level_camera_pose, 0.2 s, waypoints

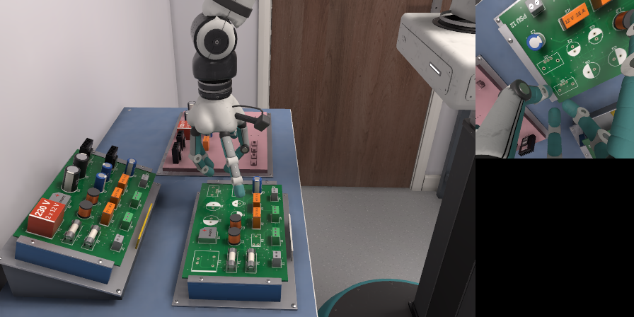R -43 443 722, 0 100 -1, -100 0 -5, 22, tips 0 -19 147, 113 -37 129, 11 15 147, -12 15 146, -111 -36 131. Base. Camera 516, -1 51 86, 100 1 0
R489611431500600499400500495022t500500500i500500500m500500500r500500500l500500500 B500500500

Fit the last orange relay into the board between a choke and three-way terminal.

R485613454499600500400499496021l498499498
